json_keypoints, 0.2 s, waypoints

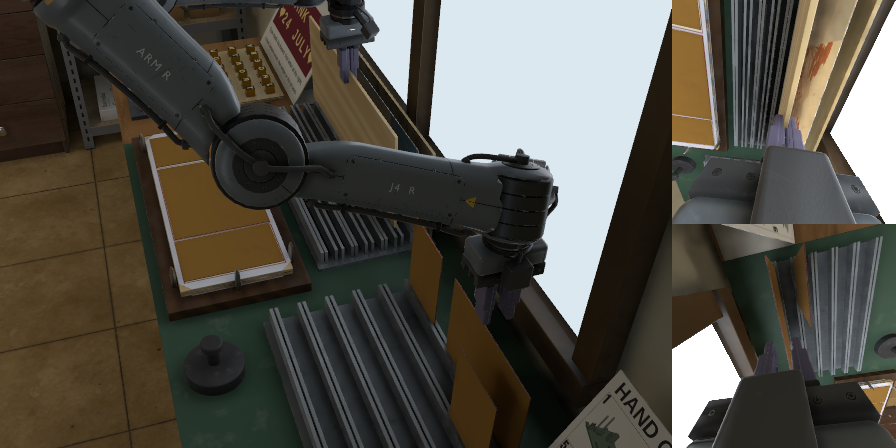R 543 -389 246, 0 0 -100, -100 0 0, 24. L 553 284 249, 4 0 -100, 100 2 4, 6. Base. Camera 109 -1049 1021, 23 74 -64, 95 -30 0
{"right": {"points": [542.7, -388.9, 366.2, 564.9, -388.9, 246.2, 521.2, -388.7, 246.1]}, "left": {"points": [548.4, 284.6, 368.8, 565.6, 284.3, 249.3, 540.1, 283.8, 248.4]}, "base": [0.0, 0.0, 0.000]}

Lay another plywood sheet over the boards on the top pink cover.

{"right": {"points": [542.4, -389.0, 366.0, 564.7, -388.9, 246.1, 520.9, -388.8, 246.0]}, "left": {"points": [497.1, 278.1, 375.2, 519.4, 278.6, 256.8, 499.5, 278.3, 254.8]}}
